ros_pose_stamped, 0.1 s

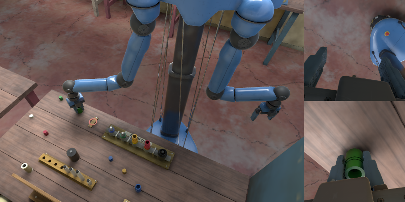R 194 -618 24, 0 0 -100, 73 -68 0, 32. L 105 500 142, 0 0 -100, 26 -97 0, 94. Base. Camera 884 -41 1135, -61 -9 -79, -18 98 3
right_pose: {position: {x: 0.1937, y: -0.6184, z: 0.0242}, orientation: {x: -0.918, y: -0.397, z: -0.001, w: 0.001}}
right_gripper: {position: 0.0318}
left_pose: {position: {x: 0.1053, y: 0.4999, z: 0.1420}, orientation: {x: -0.991, y: -0.132, z: -0.002, w: 0.001}}
left_gripper: {position: 0.0940}
base: {forward: 0.0000, left: 0.0000, turn_left: 0.000}

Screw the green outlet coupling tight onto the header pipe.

right_pose: {position: {x: 0.1938, y: -0.6184, z: 0.0280}, orientation: {x: -0.918, y: -0.397, z: -0.001, w: 0.001}}
right_gripper: {position: 0.0003}
